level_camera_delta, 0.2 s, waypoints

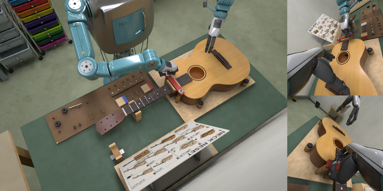R 135 948 598, 1 100 0, 98 -1 19, 9, tips 18 30 107, 18 63 108, 7 44 65. L 352 860 752, 0 100 0, 23 0 97, 96, tips 15 12 123, 21 -106 124, 4 -106 125. Base. Camera 1089, 0 89 45, 100 0 0

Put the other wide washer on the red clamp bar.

R500498500500500500502t500499500i500501500m500500500 L500500500 B500500500
